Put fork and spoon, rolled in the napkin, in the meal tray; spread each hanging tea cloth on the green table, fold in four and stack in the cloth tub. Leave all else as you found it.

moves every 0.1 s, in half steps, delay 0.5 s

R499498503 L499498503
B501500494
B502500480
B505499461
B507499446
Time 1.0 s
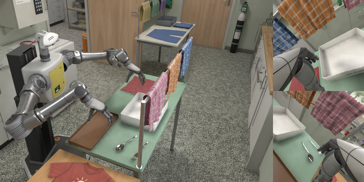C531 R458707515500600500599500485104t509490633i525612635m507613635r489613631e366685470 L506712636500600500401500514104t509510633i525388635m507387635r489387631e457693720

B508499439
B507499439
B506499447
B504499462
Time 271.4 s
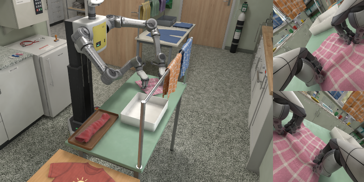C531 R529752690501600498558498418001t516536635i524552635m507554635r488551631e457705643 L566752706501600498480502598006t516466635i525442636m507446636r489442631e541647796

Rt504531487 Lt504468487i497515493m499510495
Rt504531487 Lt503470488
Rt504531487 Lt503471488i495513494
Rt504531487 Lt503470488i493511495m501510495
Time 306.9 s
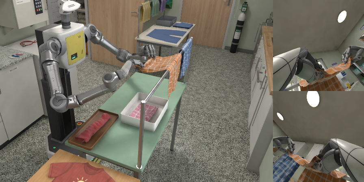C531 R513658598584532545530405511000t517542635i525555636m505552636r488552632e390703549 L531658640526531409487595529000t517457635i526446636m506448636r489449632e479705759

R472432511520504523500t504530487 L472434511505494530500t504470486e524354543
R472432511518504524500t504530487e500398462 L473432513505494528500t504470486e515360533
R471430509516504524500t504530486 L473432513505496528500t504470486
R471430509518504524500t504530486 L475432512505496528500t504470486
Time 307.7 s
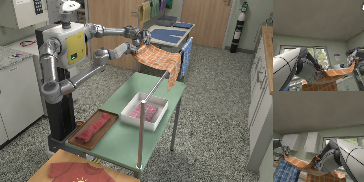C531 R503634602574545550559421484000t517542635i525555636m505552636r488551632e388670532 L521633644515545412448579532000t517457635i526446636m506448636r489449632e490653781

R489472504507502508500t504530486 L489474506503498510500t504470486
Rt504530486 L493486504501500504500t504470486
R496494501501500502500t504530486 L496494501501500502500t504470486
R498498501t504530486 L498498501t504470486
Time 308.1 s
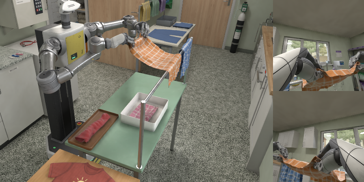C531 R498622604569549553569432474000t517543635i526555636m505552636r488551632e388653529 L516621646509549413434568532000t517457635i526446636m506448636r489449632e488634784

Rt504530486 Lt504470486
Rt504530486 Lt504470486
Rt504530486 Lt504470486
Rt504530486 Lt504470486
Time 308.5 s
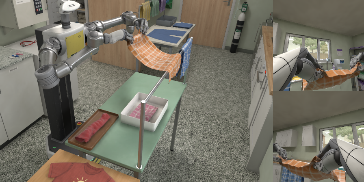C531 R497618605567551554571436471000t517543635i526555636m505552636r488551632e387648529 L515618647507551414430564532000t517457635i526446636m506448636r489449632e487629784

Rt504530486 L498498501t504470486
Rt504530486 Lt504470486
Rt504530486 Lt504470486
Rt504530486 Lt504470486
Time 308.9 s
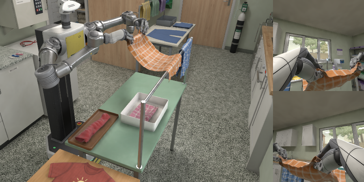C531 R497618605567551554571436471000t517543635i526555636m505552636r488551632e387648529 L515618647507551414430564532000t517457635i526446636m506448636r489449632e487629784

Rt504530486 Lt504470486
Rt504530486 Lt504470486
Rt504530486 Lt504470486
Rt504530486 L498498501t504470486
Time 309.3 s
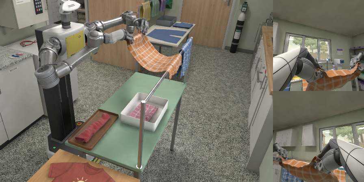C531 R497618605567551554571436471000t517543635i526555636m505552636r488551632e387648529 L515618647507551414430564532000t517457635i526446636m506448636r489449632e487629784

Rt504530486 Lt504470486 B498500500
Rt504530486 Lt504470486 B490500500
Rt504530486 Lt504470486 B475500500
Rt504530486 Lt504470486 B460500500
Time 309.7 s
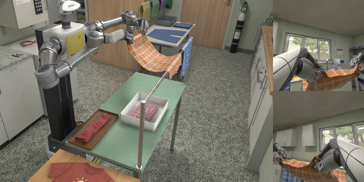C531 R497618605567551554571436471000t517543635i526555636m505552636r488551632e387648529 L515618647507551414430564532000t517457635i526446636m506448636r489449632e487629784

Rt504530486 Lt504470486 B448500500
Rt504530486 Lt504470486 B441500501
Rt504530486 Lt504470486 B439500501
Rt504530486 Lt504470486 B444500500
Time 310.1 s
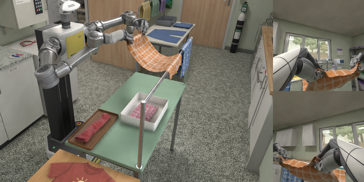C531 R495619605567551554572437471000t517543635i526555636m505552636r488551632e383648530 L513619648507551414430563532000t517457635i526446636m506448636r489449632e483629786

Rt504530486 L509504495t504470486 B453500500
Rt504530486 Lt504470486 B466500500
Rt504530486 Lt504470486 B481500500
Rt504530486 Lt504470486 B494503500
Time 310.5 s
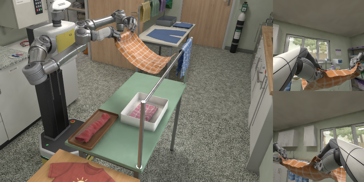C531 R471618616567551554571436472000t517543635i526555636m505552636r488551632e362648539 L489617658508551414430564532000t517457635i526446636m506448636r489449632e461629795

Rt504530487 Lt504470486 B499511500
Rt504530487 Lt504470486 B498523500
Rt504530486 Lt504470486 B496535500
Rt504530486 Lt504470486 B494546500
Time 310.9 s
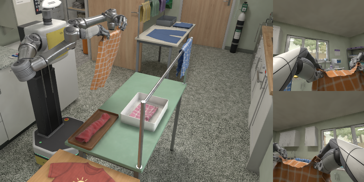C531 R457618622567551554571436472000t517543635i526555636m505552636r488551632e349648546 L476618664508551414430564532000t517457635i526446636m506448636r489449632e448629800

Rt504530486 Lt504470486 B492555500
Rt504530486 Lt504470486 B491561499
Rt504530486 Lt504470486 B492566499
Rt504530486 Lt504470486 B492568499
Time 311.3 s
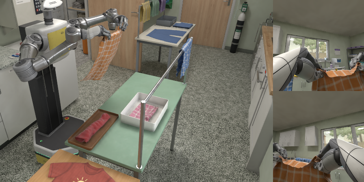C531 R461619627567551554572436471000t517543635i526555636m505552636r488551632e351648553 L479619669507551415430564532000t517457635i526446636m506448636r489449632e450629809

Rt504530486 Lt504470486 B492569500
Rt504530486 Lt504470486 B491567500
Rt504530486 Lt504470486 B492563500
Rt504530486 Lt504470486 B492556500
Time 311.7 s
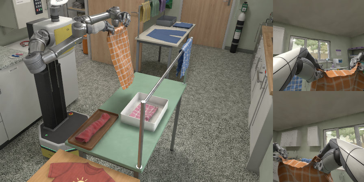C531 R466618653567551554571436472000t517543635i526555636m505552636r488551632e357648577 L485618695507551414430564532000t517457635i526446636m506448636r489449632e457629832

Rt504530486 Lt504470486 B494548500
Rt504530486 Lt504470486 B495539499
Rt504530486 Lt504470486 B497528499
Rt504530486 Lt504470486 B498516500
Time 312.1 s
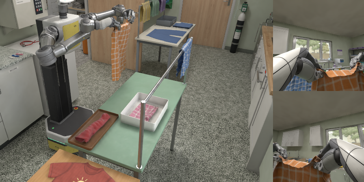C531 R475618680567551554571436472000t517543635i526555636m505552636r488551632e365648604 L493618722507551414430564532000t517457635i526446636m506448636r489449632e465629859

Rt504530486 Lt504470486
Rt504530486 Lt504470486
Rt504530486 Lt504470486
Rt504530486 Lt504470486
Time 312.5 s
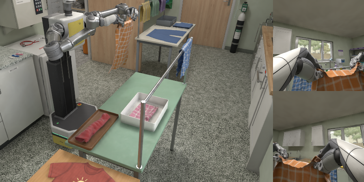C531 R479618696567551554571436471000t517543635i526555636m505552636r488551632e369648620 L498618738507551414430564532000t517457635i526446636m506448636r489449632e470629874

Rt504530486 Lt504470486
Rt504530486 Lt504470486
Rt504530486 Lt504470486
Rt504530486 Lt504470486
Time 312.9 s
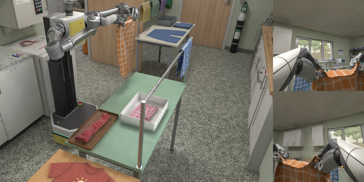C531 R479618696567551554571436471000t517543635i526555636m505552636r488551632e369648621 L498618738507551414430564532000t517457635i526446636m506448636r489449632e470629876

Rt504530486 Lt504470486
Rt504530486 Lt504470486
Rt504530486 Lt504470486
Rt504530486 Lt504470486
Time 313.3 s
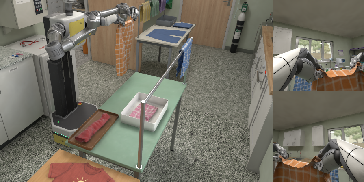C531 R480618697567551554571436471000t517543635i526555636m505552636r488551632e370648621 L498618739507551414430564532000t517457635i526446636m506448636r489449632e470629876

Rt504530486 Lt504470486
Rt504530486 Lt504470486
Rt504530486 Lt504470486
R494500502501500502500t504530486 L494500502501500502500t504470486
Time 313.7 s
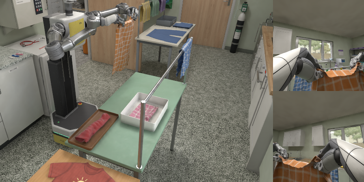C531 R479618697567551554571436471000t517543635i526555636m505552636r488551632e370648621 L498618739507551414430564532000t517457635i526446636m506448636r489449632e470629876

R493502504502500506500t504530486 L493502504504500505500t504470486
R490506508504502511500t504530486 L490508508505498509500t504470486
R487512511505502515500t504530486 L487512511509498514500t504470486
R483520512504502520500t504530486 L483520512510496518500t504470486
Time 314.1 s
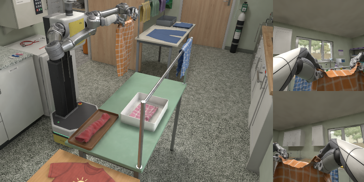C531 R479618697567551554571436471000t517543635i526555636m505552636r488551632e370648621 L498618739507551414430564532000t517457635i526446636m506448636r489449632e470629876

R483526512506504523500t504529487 L481524513513496521500t504470486
R483530512509504527500t504529487 L483532512514496523500t504470486
R485534511509504527500t503529486 L483536512514496525500t504470486
R486538509507502527500t503529486 L485540511514496525500t504470486
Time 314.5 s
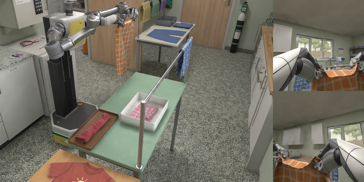C531 R478620698564554555575442469000t517543635i526555636m505552636r488551632e369645621 L496620740504554416426558534000t517457635i526446636m506448636r489449632e468626877

R488542508507502527500t503529487 L488540508514496523500t504470486
R489544506507504527500t503529487 L489542506514498523500t504470487
R491546505507504527500t503529487 L491546505516498522500t504470487
R495548504506502525500t503529487e505492503 L495548504514496523500t504470487e503484489
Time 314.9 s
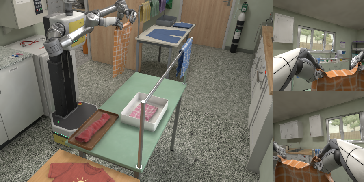C531 R475627700555561556583458464000t517543635i526555636m505552636r488551632e368641621 L493627742497561421417542536000t517457635i526446636m506448636r489449632e466620879

R497550503507502523500t503529487e507500502 L497552503513496521500t504471486
R498556501505502515500t503529487e504518499 L498558501509498514500t503471486
R498564501t503529487e502534499 L498564501t503471487
R497572499t503529487e497548499 L498570501503500501500t503471487
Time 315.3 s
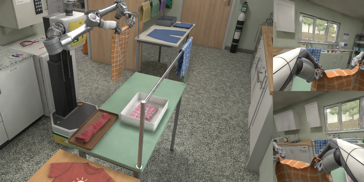C531 R473637702544568559589476461000t517543635i526555636m505552636r488551632e369639621 L491637744488567427411524537000t517456635i526446636m506448636r489449632e465618879

R498570501t503529487 L496570501t503471487
R496570501499502504500t503529487 L496570501503498503500t503471487
R498566501501506508500t503529487 L498566501504494505500t503471487
R504564499502510512500t503529487 L504564499508490510500t503471487
